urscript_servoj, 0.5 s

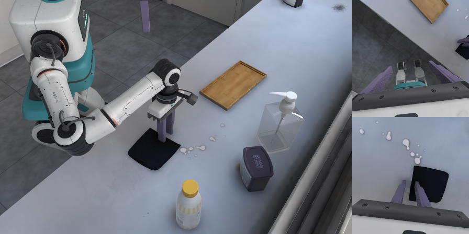R joints 65 72 -52 106 -95 109 73, 403 -410 14, -5 -6 -100, -66 -75 7, 31. L joints 134 1 -96 75 134 -98 74, 369 -51 242, 0 0 -100, 0 -100 0, 128. Torso joints 266. Camera 365 -1037 816, 8 66 -75, 99 -12 0
servoj([1.1336, 1.2498, -0.9134, 1.8547, -1.6594, 1.9061, 1.2661]) # right
rq_move(193) # right
servoj([2.3445, 0.0246, -1.6708, 1.3010, 2.3383, -1.7047, 1.2899]) # left
rq_move(0) # left
set_torso([0.266])

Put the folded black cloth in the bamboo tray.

servoj([1.1234, 1.2665, -0.9125, 1.8611, -1.6573, 1.8932, 1.2579]) # right
rq_move(229) # right
servoj([2.3447, 0.0228, -1.6708, 1.2992, 2.3384, -1.7053, 1.2899]) # left
